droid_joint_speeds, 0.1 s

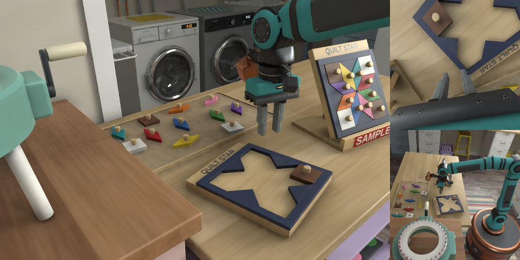R joints -4 4 104 0 72 10, 680 42 80, -1 0 -100, 11 99 0, 29. Base. Camera 185 498 418, 78 -41 -46, -48 -88 -3

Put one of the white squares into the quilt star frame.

[0.02, 0.39, -0.49, 0.00, 0.11, 0.46, 0.74, 0.000, 0.000, 0.00]
